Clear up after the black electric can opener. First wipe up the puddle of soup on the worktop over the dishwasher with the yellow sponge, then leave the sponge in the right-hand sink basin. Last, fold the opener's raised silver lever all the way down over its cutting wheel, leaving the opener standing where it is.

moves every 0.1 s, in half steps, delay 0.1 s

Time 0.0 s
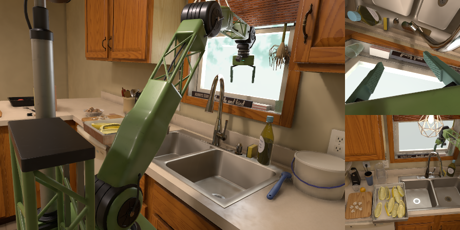C511 R601513575510599513406505534104e525454474

hold
B500496502
B500487506
B500475513
B500462519
B499452525
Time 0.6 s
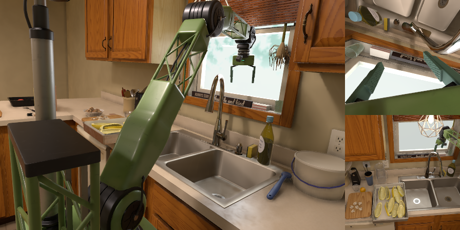C511 R600513574510599513405506532104e527454472

B498445528
B497440530
B496439531
B494441531
B493446528
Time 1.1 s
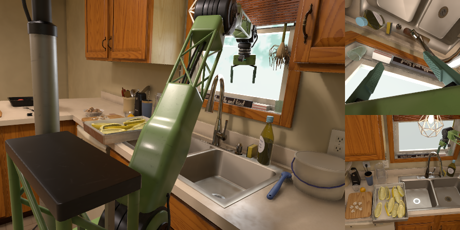C511 R598513564509599514402505521104e535454456

B493453524
B494463519
B496474514
B497487507
hold
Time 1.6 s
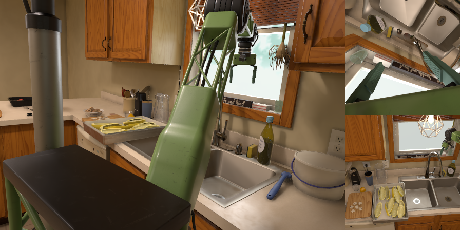C511 R595513556507599515401505514104e542454443

hold
hold
hold
hold
hold
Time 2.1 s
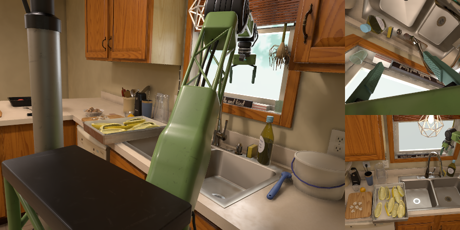C511 R594513556508599515401505514104e542454442

R507512497498488496460
R513524492493476493460
R521538488490464490460
R525544485489456488469
R526546484489452488500
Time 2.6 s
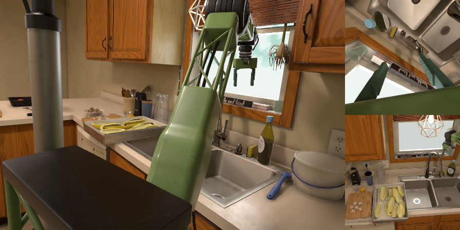C511 R598519554510599511401511494071e542454442

R523546487488452489500
R523548487485452490500
R522548489485452490500
R520548489485452490500
R516548491485452490500
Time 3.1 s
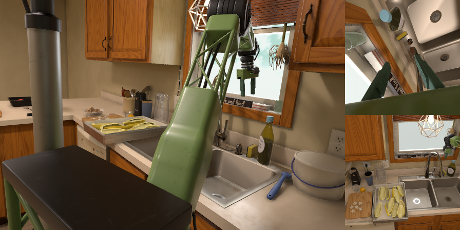C511 R604532551517598505415517450061e544456444

R513548495484452491500
R509548497484452491500
R510550500486452493500
R507548500485452494500
R509548501482452495500
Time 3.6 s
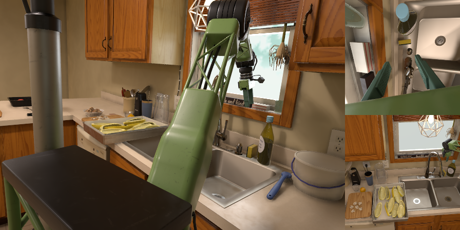C511 R607545550523597501447513416061e545458447

R508550503482452495500
R506548502483452496500
R509546501483452496500
R509548501482452495500
R509552501482452495500
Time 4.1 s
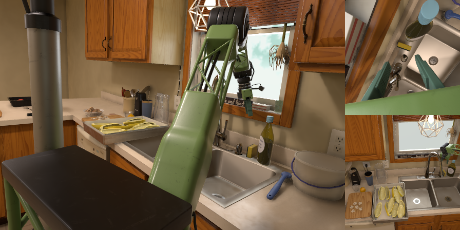C511 R609558550528596496490499401061e546462452

R509550501482452498500
R511548502482452498500
R511548502481452496500
R509550501479452498500
R509550504481454499500
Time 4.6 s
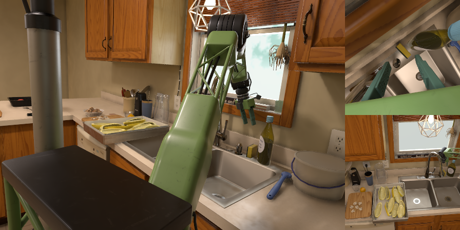C511 R612571551533594493534481408061e547467457

R511548502481454499500
R511548502479452498500
R511550502479452498500
R509546501481456499500
R509540501483460500500
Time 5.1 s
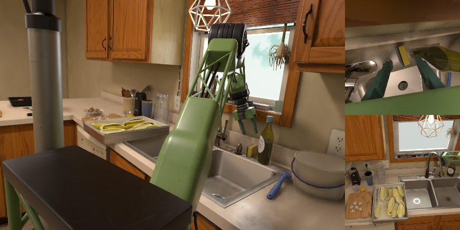C511 R615584551538592491568466435061e549473462

R508534503486468500500
R506526502488478499500
R501510498496488499500
hold
R500498500500500500500
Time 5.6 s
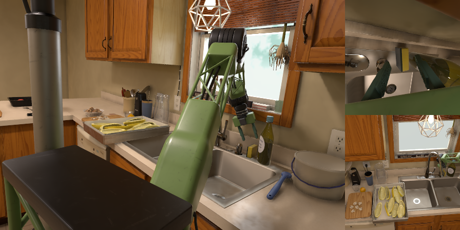C511 R616591552540591491580461455061e550476465

hold
hold
R509526497498500503500
R521552495497498505500
R528566495497498505500
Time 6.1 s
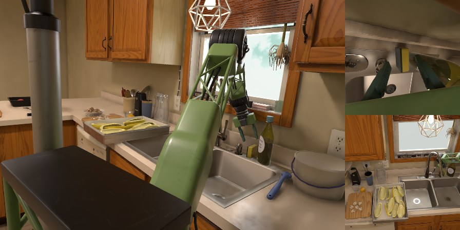C511 R617594551538592490581461456061e551477466

R523554491498500503500
R519546494
R515544496
R509524497
hold
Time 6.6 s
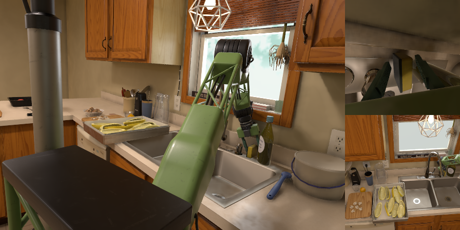C511 R623608550537592489582462457061e557485470

hold
R500500500500500500461
hold
R500500500
hold
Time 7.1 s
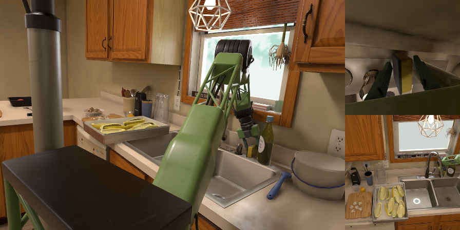C511 R623608550537592489582462457048e558485470

hold
hold
hold
hold
R489472505500500500491
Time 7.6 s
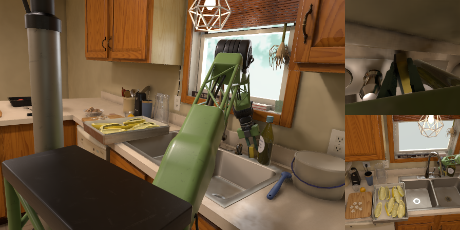C511 R623608550537592489582462457024e558485470

R477440509
R463418511505496506500
R456418511513494516500
R447420507522490527500
R432422500530486535500
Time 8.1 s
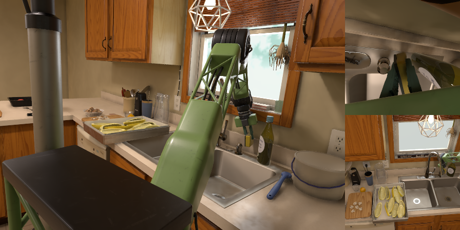C511 R615591552530595496586471457017e553477465

R420430486532484539500
R412440473533484537500
R407454463532486534500
R404466453532490531500
R408476447530494528500
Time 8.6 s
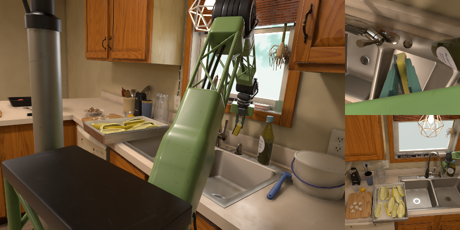C511 R592575546498597526594511467017e548457444

R413482443529498522500
R415488440526500518500
R418494436524504514500
R422496437520506509500
R423496435518506505500
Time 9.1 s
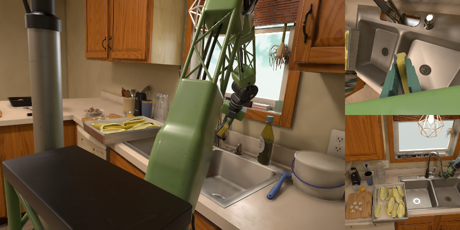C511 R570571531483586549590533472017e540443424

R426496435516508501500
R434494438513508499500
R446492448509506497500
R463492465505504496500
R482494483
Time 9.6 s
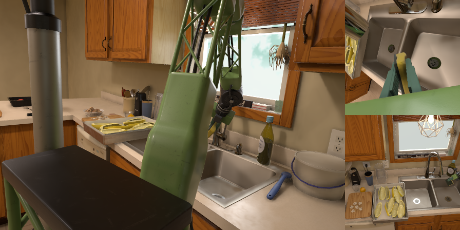C511 R553570515487579560589536471017e528434409

R497498498500502500500
hold
hold
B501501500
B502505502
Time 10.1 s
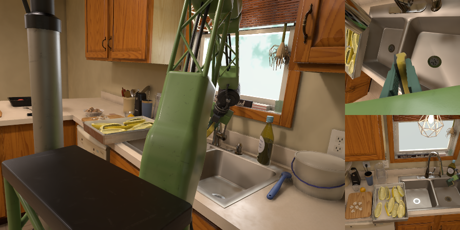C511 R552569514488579560588536470017e526433407

B502512505
R497500501 B503519509
B506525512
B508531515
B509538518
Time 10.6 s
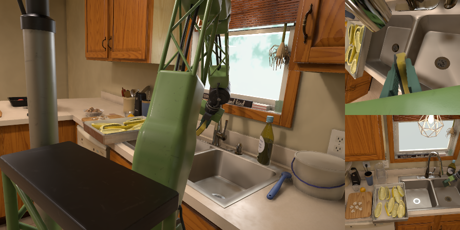C511 R541569523487579560589536473017e520433413

B510544521
B512549524
B515553526
B518557528
B520561529
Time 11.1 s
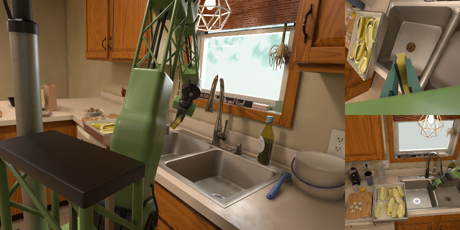C511 R509569548482579559591536480017e499433435

B521564531
B524566532
B527567533
B529567533
B530567534
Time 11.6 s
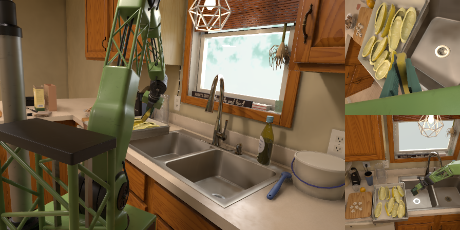C511 R464569580475579556593536491017e468433466

B532567534
B534565533
B534562532
B534559532
B534556531
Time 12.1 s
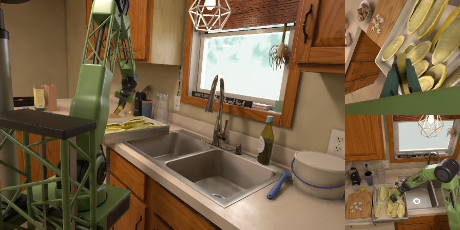C511 R417569611468579552593536503017e434433498

B534552529
B532548526
B530543524
B528538522
B525533519
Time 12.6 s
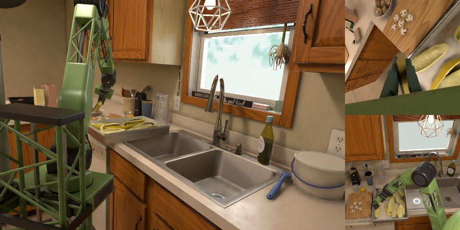C511 R378569634463579549593536512017e405433524

B522527516
B518522513
B514517510
B510511507
B505506504
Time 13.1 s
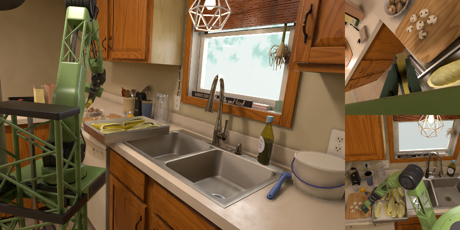C511 R359569645461579547592536517017e390433538

hold
hold
hold
hold
hold
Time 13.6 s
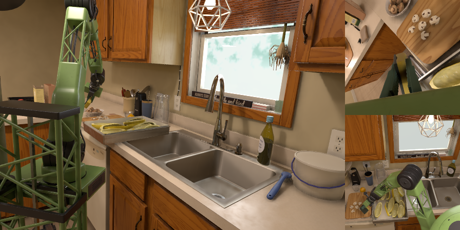C511 R358569646460579547592536517017e388433539

hold
R513502516495508504500
R524508536489516509500
R531516565483524515500
R529520585477530516500
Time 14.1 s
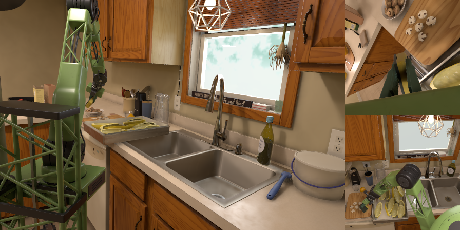C511 R361570651460580546591541508017e389434542

R526524600475532515500
R522526605475534515500
R520528606477534513500
R518528605478534511500
R516528603480536508500
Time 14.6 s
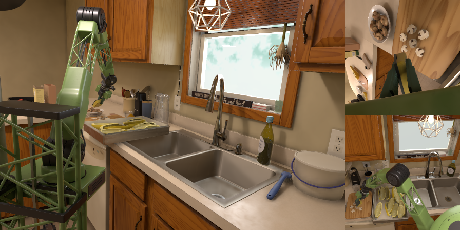C511 R367577677462584538582550472017e392445565

R518528605481538506500
R517530606482538505500
R517530606483538503500
R516528608484540501500
R516528608487542498500
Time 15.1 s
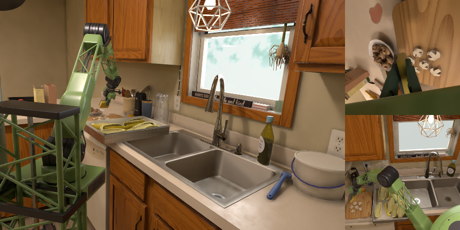C511 R372585705471589534564545438017e391461587

R517530609489544498500
R516530608492546497500
R519530607496548495500
R517530609499550494500
R517530609503550495500
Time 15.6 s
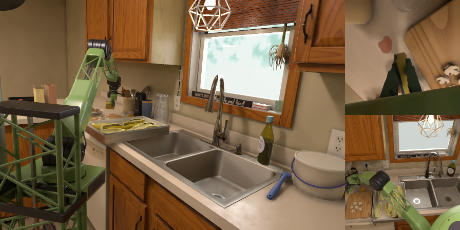C511 R376592734488593535534537413017e388480607

R517530609506550495500
R516528601509550494500
R514528592512548496500
R510526570512538496500
R509520547509526497500
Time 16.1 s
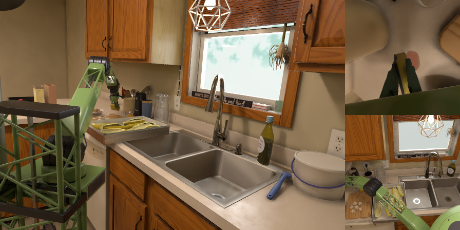C511 R381600761508591541496541409017e383504624

R504510522506514499500
hold
hold
hold
hold
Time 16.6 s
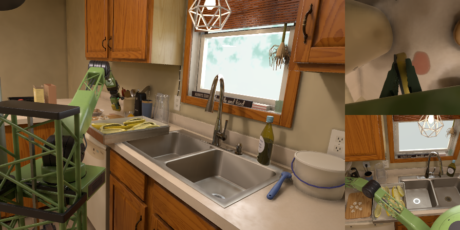C511 R382602765513590543488544411017e382511628

R500522510501500498500
R502542521
R502550518
R503532507
R499512494
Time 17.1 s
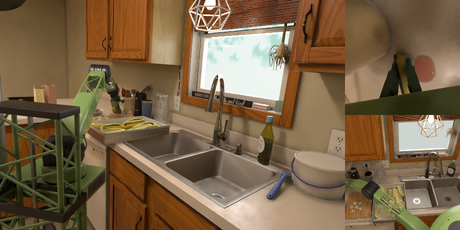C511 R382610768514589543488544411017e381517631

R497510486
R496504481
R496500481
R496502481
R496500481
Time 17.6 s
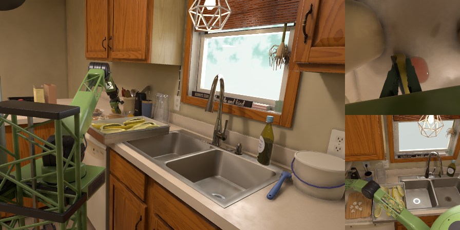C511 R381611764513589543488545411017e381514629

R498502482
R498502482
R496500481
R496500481
R496502481
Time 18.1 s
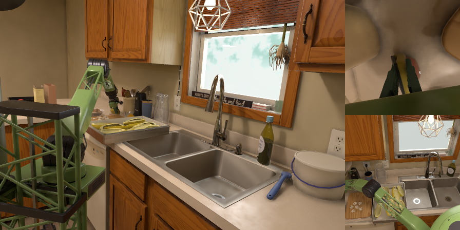C511 R381611759513589543488545411017e381509626

R496502481
R496500481
R499500480
R498500482
R498502482
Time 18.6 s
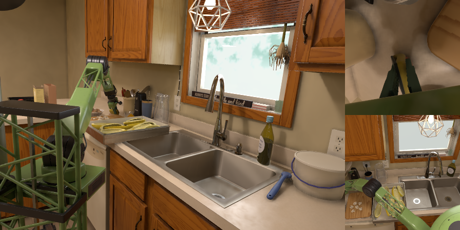C511 R380611754514589543488545411017e380504623

R496502481
R496500481
R496500481
R498500482
R498496482
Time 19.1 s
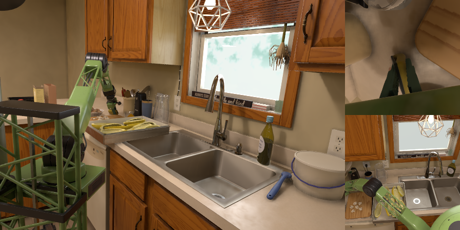C511 R379611749513589543488545411017e380500621

R497488486
R496474495
R495464514
R491472545
R485490575
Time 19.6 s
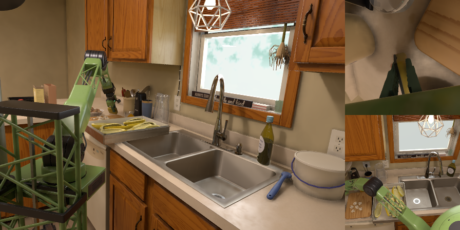C511 R378605749513589543488545411017e379496618

R481504591
R482508590500500500500
R488522567
R494536540
R498528511
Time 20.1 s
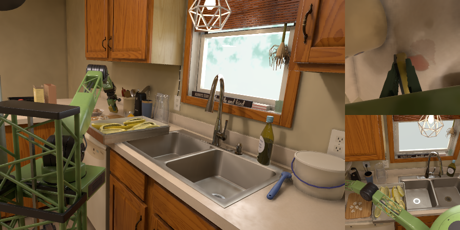C511 R374608769513590542488544411017e377518631

R499518494
R497506483
R497504483
R496502481
R496502481
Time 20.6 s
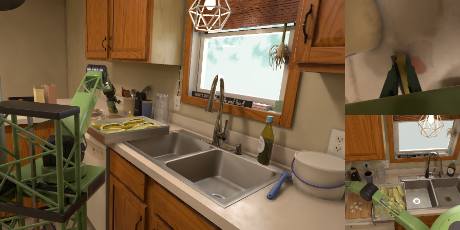C511 R374611767513589543488545411017e376518631

R496502481
R496500481
R496500481
R496502481
R498500482
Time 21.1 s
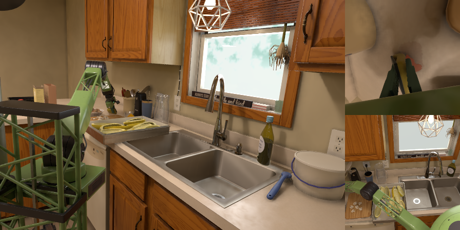C511 R373611761513589543488545411017e376512628

R498500482
R498500482
R498502479
R496502481
R496502481
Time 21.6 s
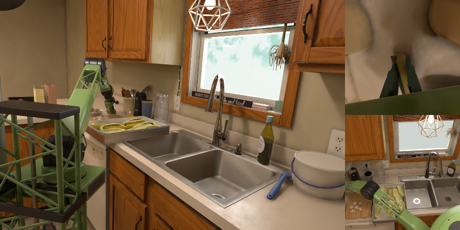C511 R372611756513589543488545411017e375507625

R498500482
R499500480
R498500482
R496502481
R496500481
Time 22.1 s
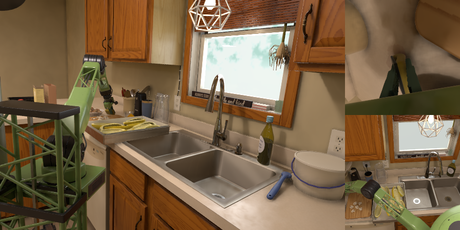C511 R371611752513589543488545411017e375503622

R496498481
R497484486
R498472489
R498458492
R499454494
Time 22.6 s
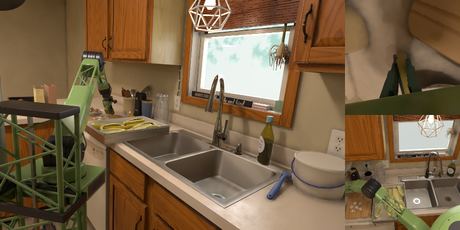C511 R371607747513589543488544411017e375498619

R501466498
hold
hold
R500500500
hold
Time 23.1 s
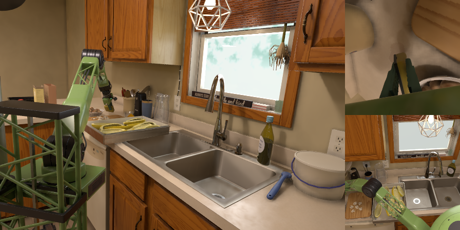C511 R371602747513589543488544411017e375495617

hold
R507472493501490491500
R518444481502480482500
R536426454501472474500
R556432432497466466500
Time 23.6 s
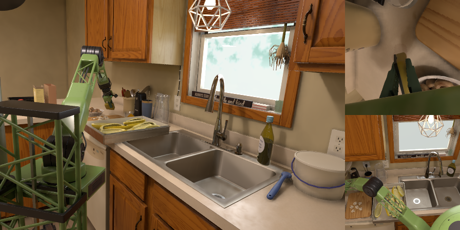C511 R373594744517588545500546411017e375490614

R570442415492464463500
R574452406489464463500
R577466402486464464500
R577472398483466464500
R578478396482466466500
